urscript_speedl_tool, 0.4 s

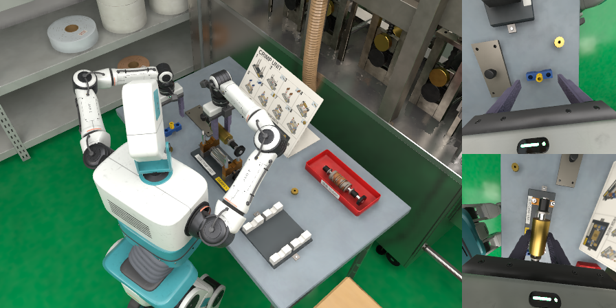R -31 1205 1102, 0 100 0, 80 1 60, 44. L -257 1341 1306, 0 100 0, -80 0 -60, 100. Base. Camera 1422, 0 77 64, 100 0 0

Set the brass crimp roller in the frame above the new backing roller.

speedl(in_tool([0.022, -0.001, 0.122, 0.00, 0.00, 0.00]), a=5) # right
rq_move(188) # right
speedl(in_tool([0.000, 0.000, 0.000, 0.00, 0.00, 0.00]), a=5) # left
rq_move(56) # left
set_base([0.000, 0.000, 0.000])
